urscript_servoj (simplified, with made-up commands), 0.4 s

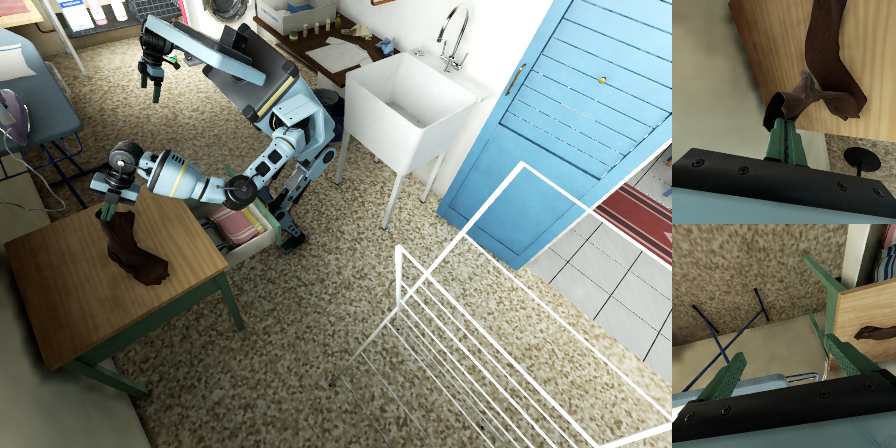R joints 117 76 -52 140 91 -100 62, 406 -316 962, 41 0 -91, 0 100 0, 110. L joints 116 26 -53 75 49 -91 97, 737 222 970, 59 1 -81, -71 47 -52, 2. Torso joints 291. Base. Camera 645 1052 1806, -43 -40 -81, -77 62 10
right: servoj([2.0450, 1.3219, -0.9086, 2.4443, 1.5841, -1.7469, 1.0807])
right: rq_move(0)
left: servoj([2.0165, 0.4621, -0.9239, 1.3106, 0.8495, -1.5813, 1.6900])
left: rq_move(250)
set_torso([0.291])
set_base([0.000, 0.000, 0.0000])

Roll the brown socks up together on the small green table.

left: servoj([1.9853, 0.4477, -0.8761, 1.3249, 0.8122, -1.6008, 1.9031])
left: rq_move(248)
